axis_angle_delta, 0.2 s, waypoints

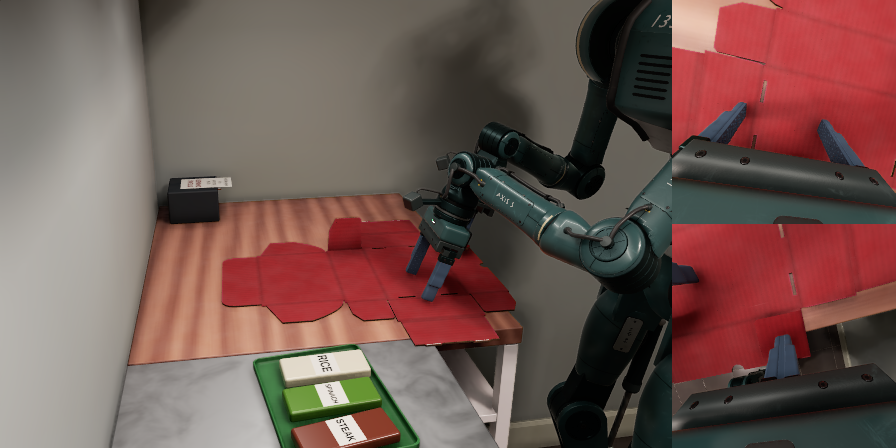R 358 -160 28, 33 3 -94, 10 -100 1, 0. L 460 13 17, 37 3 -93, 10 -100 0, 100. Base. Camera 655 1067 508, -4 -94 -34, -100 4 0

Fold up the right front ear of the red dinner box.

right position: 0.1 0.1 -0.3; rotation: 0.92 0.29 0.27 0.2; gripper: 0.0
left position: -0.1 0.0 -1.1; rotation: -0.57 0.80 0.20 1.0; gripper: 10.0
base: 0.0 0.0 0.0
